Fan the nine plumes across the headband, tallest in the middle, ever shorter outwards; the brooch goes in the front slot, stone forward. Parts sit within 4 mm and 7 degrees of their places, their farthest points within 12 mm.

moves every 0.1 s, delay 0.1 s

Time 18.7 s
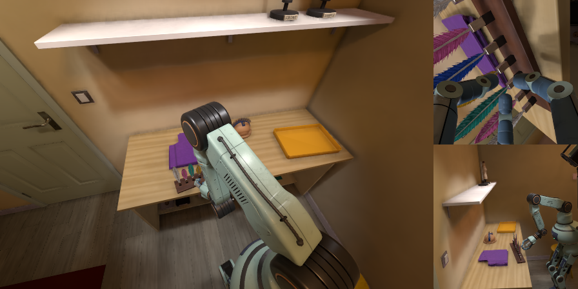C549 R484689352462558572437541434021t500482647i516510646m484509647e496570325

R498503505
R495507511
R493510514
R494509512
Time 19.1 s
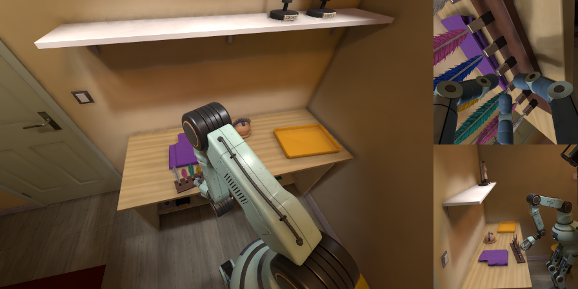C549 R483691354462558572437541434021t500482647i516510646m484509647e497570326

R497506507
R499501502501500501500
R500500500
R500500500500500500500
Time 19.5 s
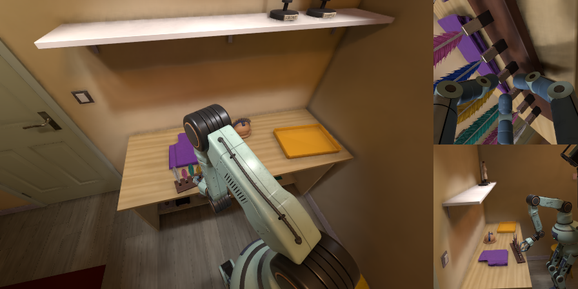C549 R482693357461557573437541434021t500482647i516510646m484509647e497573327

hold
hold
R499502503
R497504507499499500500
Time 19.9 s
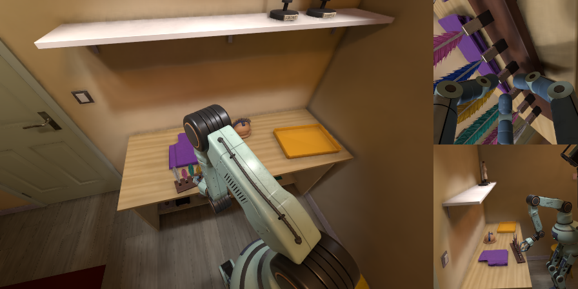C549 R482693358461557573437541434021t500482647i516510646m484509647e497573327

R496506509
R496506510
R496505509
R496504507
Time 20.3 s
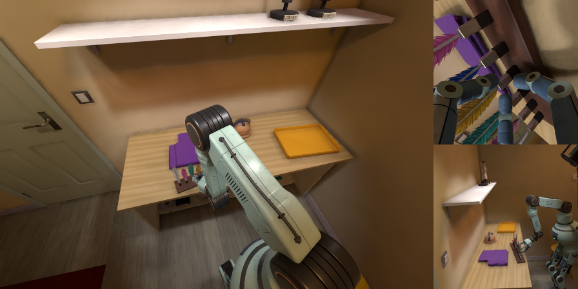C549 R480695361461558572438541433021t500482647i516510646m484509647e498574328

R498503504
hold
hold
Rt500505500i497498500m505498500
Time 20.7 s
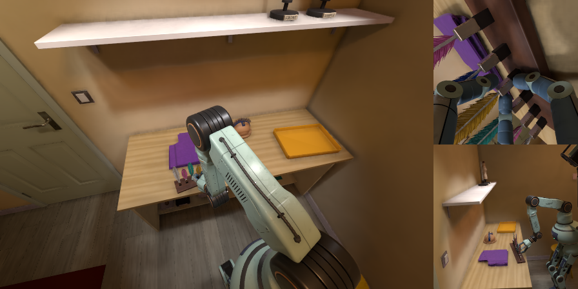C549 R479697363461558572438541433021t500482647i516510646m484509647e498575329

hold
Rt500505500i496498500m505497500
Rt500501500i500499500m501499500
Rt500504497i495497497m506496496
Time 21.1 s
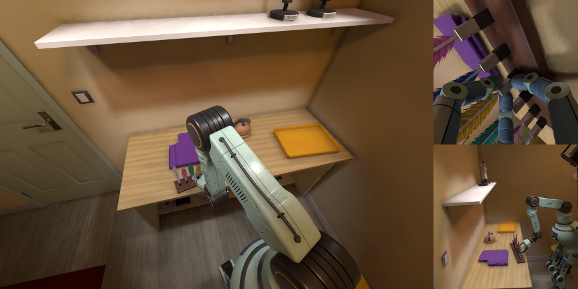C549 R479696363461558572438541433014t500486647i514508647m487508648e498575329

Rt500507496i491495495m509494494
Rt500508496i491495495m510494494
Rt500508497i491495496m510493495
Rt500509496i492495496m512493494
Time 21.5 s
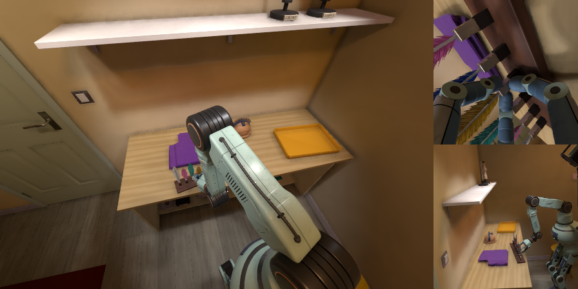C549 R479697363461558572438540433010t500487646i511507645m488507646e498575329

Rt500510496i492494496m513492493
Rt500511495i491494495m513491492
hold
hold
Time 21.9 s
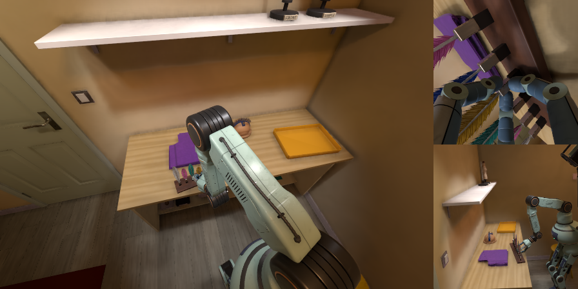C549 R479696363461558572438540433009t500487646i511507645m489507647e498575329

R500499500498500499500
R500498500497501498500
R500497499497502498500
R500496499497502499500t500510495m513489492
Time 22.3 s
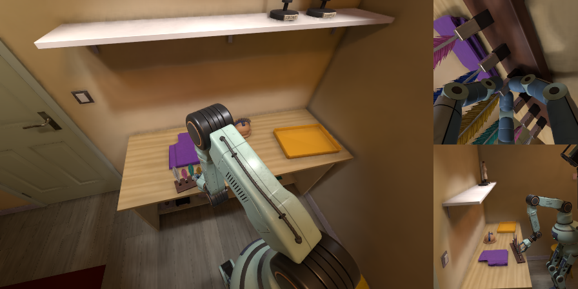C549 R479696363463561570438540433009t500488646i511507645m489507647e498573328

R500495498500500500500
R501494498505498502500
R502493498507497503500
R502493497506497503500
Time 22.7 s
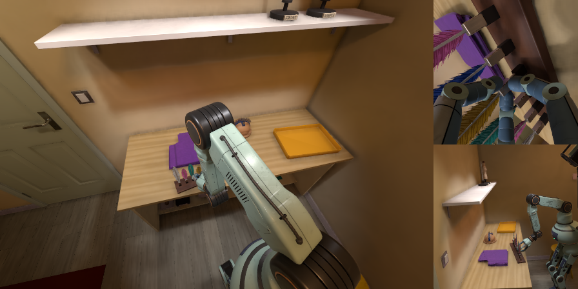C549 R479694362461558572437541433009t500487646i511506645m489507646e498571328

R503489493505498502500i491495495m511489491
R505484489503499502500
R506482487502500501500
R506486488
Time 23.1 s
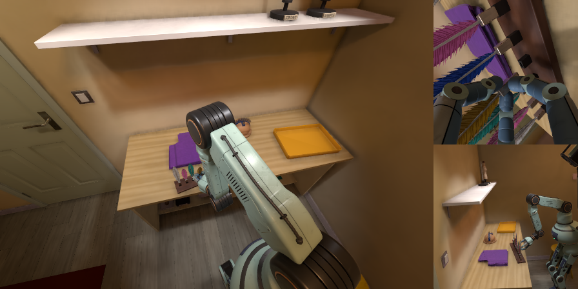C549 R481688359458553574438543434009t500487646i510506645m489507646e499571328

R503492493m511488493
R501497498
hold
R500500500
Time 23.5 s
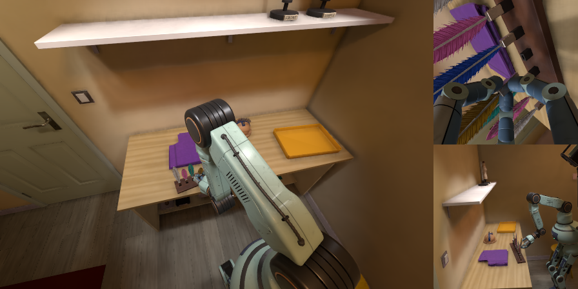C549 R482685356458552574438543435009t500487646i510506645m489507646e499568326

hold
R502497497t500511494i492496496m511487492
R506492493
R516486495
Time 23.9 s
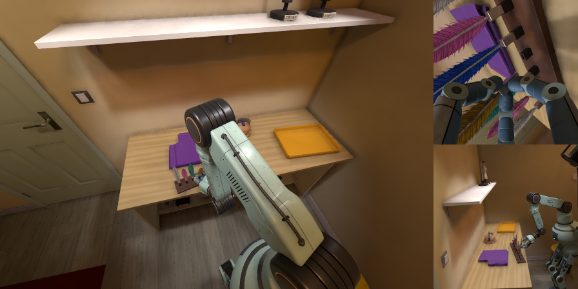C549 R483684355458552574438543435009t500487646i510506645m489507646e499567326

R528482499
R539482508
R545484517
R547487521
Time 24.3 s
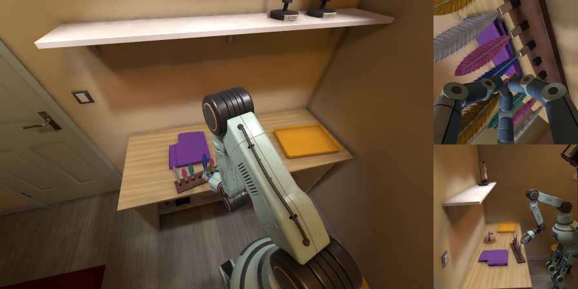C549 R496677357458552574438543435009t500487646i510506645m489507646e509561330

R549487522
R549487522
R548486522i493497497m510487492
R545487521499500501500
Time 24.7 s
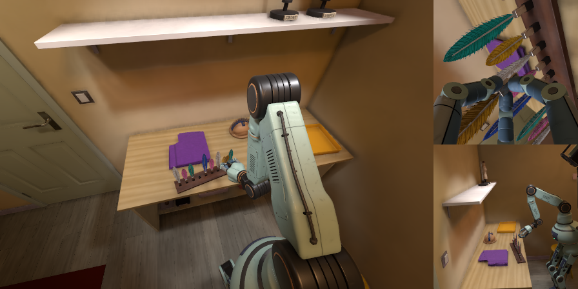C549 R517671366458552574438543435009t500487646i510506645m489507646e536554335

R543488520
R534491516t499510495i495497497
R522494510t499507497i499499499m507490495
R511496505t499508496
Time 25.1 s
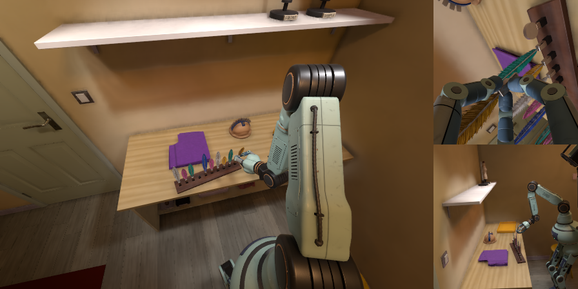C549 R534667373458553574438543434009t500487646i510506646m489506646e555548332

R504498502t499509495m508490494
Rt499509495
hold
hold
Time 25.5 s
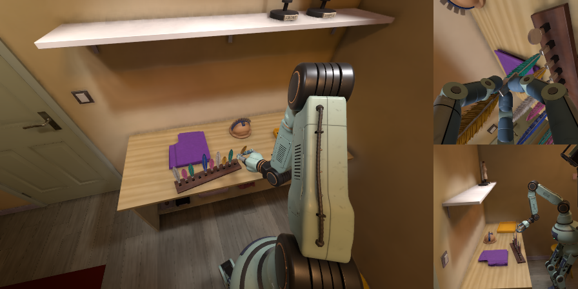C549 R536666374458553574438543434009t500487646i510506645m489507646e558546331

B505497500
B517490500
B530482500
R501503505500500500500 B539476499
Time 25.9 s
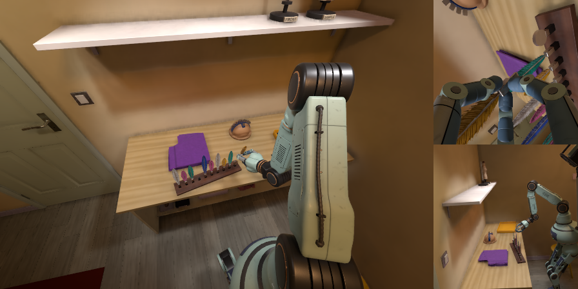C549 R536665375458552574438543435009t500487646i510506645m489507646e558546331

B543473499
R500501500 B539476500
B528483500
B513492500
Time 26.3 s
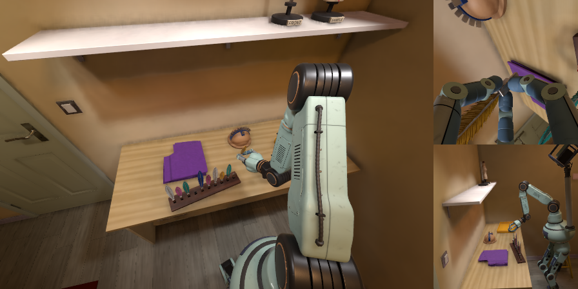C549 R536667374458552574438543434009t500487646i510506645m489507646e557547328

hold
hold
hold
hold
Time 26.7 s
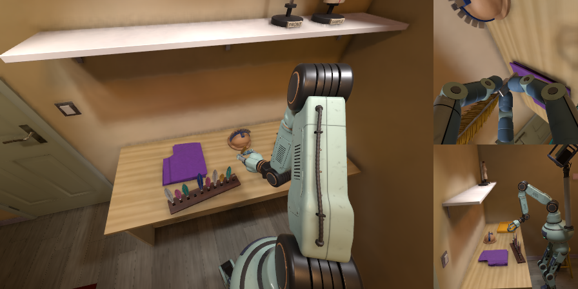C549 R536666375458552574438543435009t500487646i510506645m489507646e558547332

hold
hold
hold
R505501505499500502500
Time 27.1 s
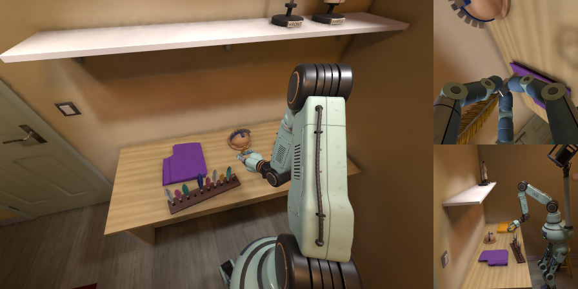C549 R536666374458552574438543435009t500487646i510506645m489507646e558547331

R510503511498501505500
R514504516496502507500
R516504519496502509500
R516504518496501509500
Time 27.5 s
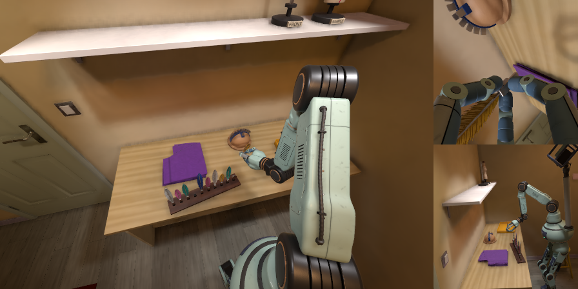C549 R540667379455552573433535434009t500487646i510506645m489507646e562548331

R516504516495501509500
R519504520494502510500
R524506526493503513500
R529507531492503515500
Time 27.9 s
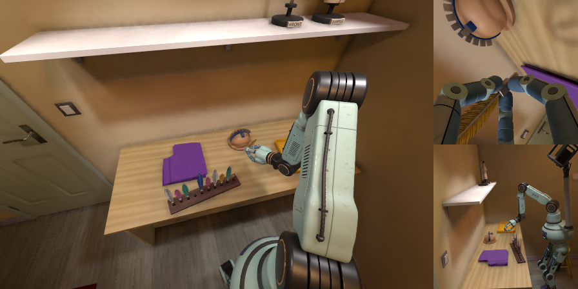C549 R548669388449550570428520434009t500487646i510506645m489507646e569552332

R532508533491503516500
R533508534491503516500
R533507533491503516500t499509495m509490493
R533507533491503516500t499509496i499499500m509490494
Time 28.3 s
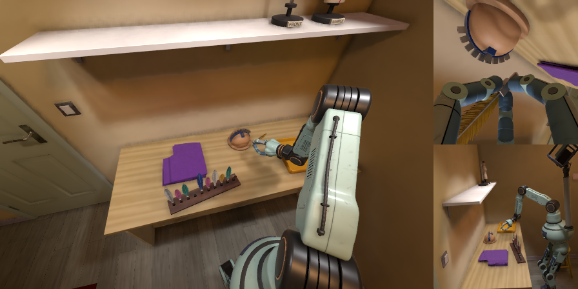C549 R562672402441546566423493436009t500487646i510506645m489507646e580561334

R532507533490503516500t499510495i498498499m510489493
R528506528491503514500t499511495i496497498m511488492
R524504524493503512500t499512494i495497497m512487491
R522504522493503512500t499510495i497498498m510488492
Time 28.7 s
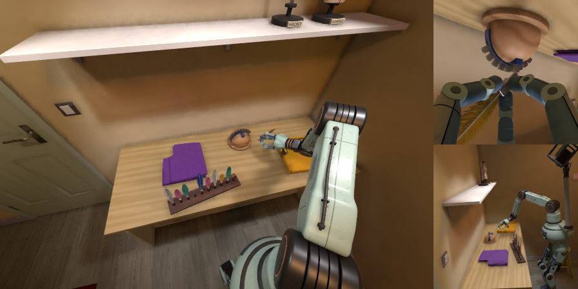C549 R575675415434541562425468442009t500487646i510506646m489507646e589575336

R521504522493503512500t499508496i500500499m507491494
R517504521494502510500t499508496i499499499m508490494
R510504521496502507500t499509496
R499505525t499509495
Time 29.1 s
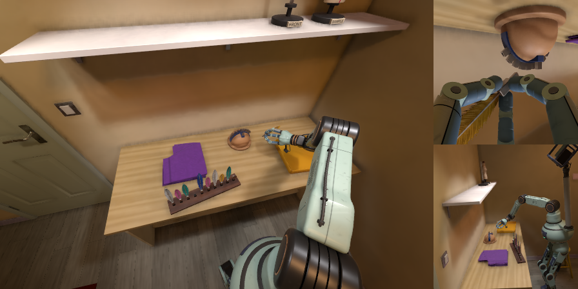C549 R583676424429536561430451448009t500487646i510506645m489507646e594589337

R490506528499501501500
R486507521
R487507511t499511495i497498499m510489493
R492504504t499510496i499499500m509489494
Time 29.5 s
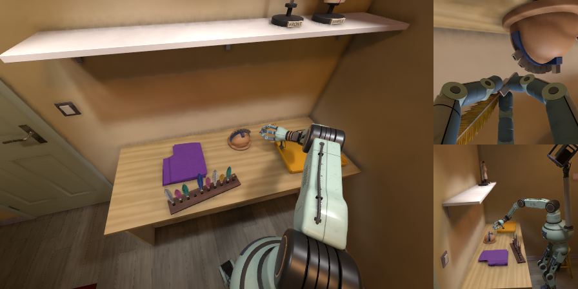C549 R579679434429536561431449449009t500487646i510506645m489507646e591600339

Rt499509496m508490494
Rt499509496
Rt499509495
R500500501
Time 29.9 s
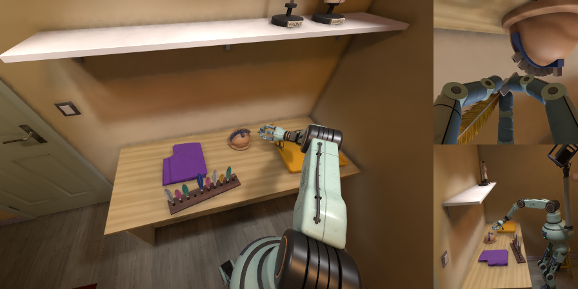C549 R577680435429536561430449449009t500487646i510506646m489507646e590600339

R497501505
R493502510500500499500
R488504517501499498500
R484505521
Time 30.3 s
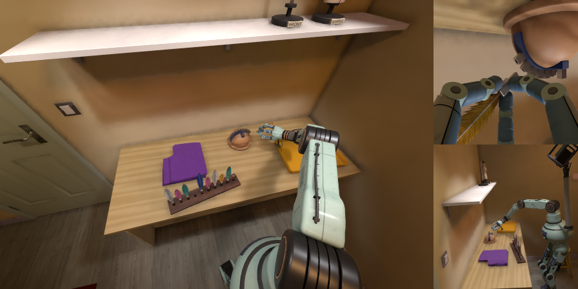C549 R575680438430536561430450449009t500487646i510506646m489507646e589602340

R484507516
R489506508
R494503502
hold
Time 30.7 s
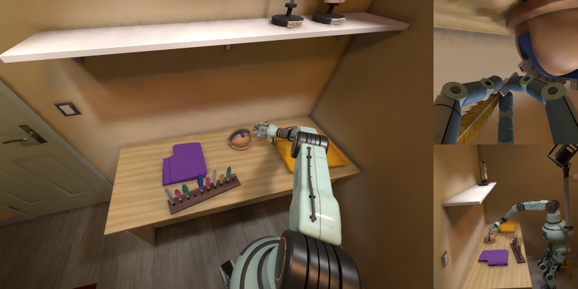C549 R570683444429536561430451448009t500487646i510506646m489507646e585610341

R500500500
hold
hold
R500501501500498499500
R499501501499496499500
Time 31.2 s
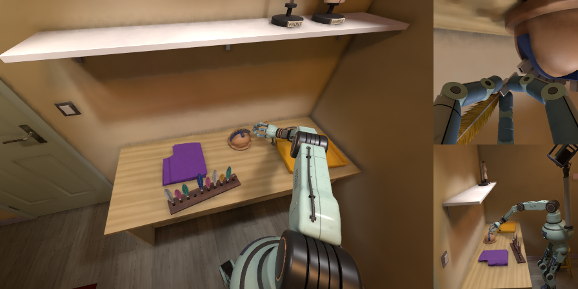C549 R569683444429536561430451448009t500487646i510506646m489507646e584609341

R498502500499496500500
R497502500500497500500
R497502500500498500500
R497501500500498500500
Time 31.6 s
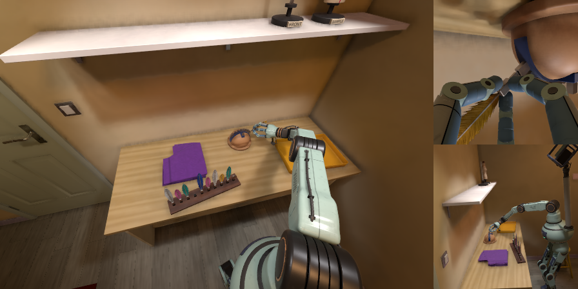C549 R568684444427537557433451445009t500487646i510506646m489507646e584615341

R497502499500498500500
R497502499500498500500
R497502500500498500500
R497503500500497500500
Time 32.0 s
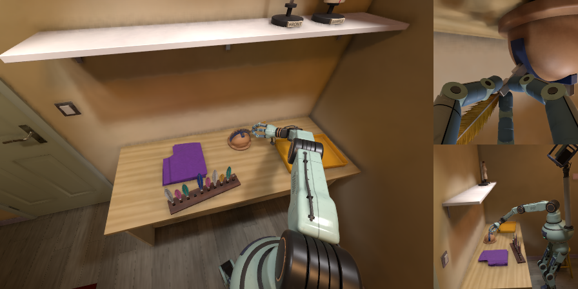C549 R567684443425537554434451443009t500487646i510506646m489507646e584617340

R496504499
R495504499500498500500
R495504499
R496504499500499500500t499509496i499500499m509490494
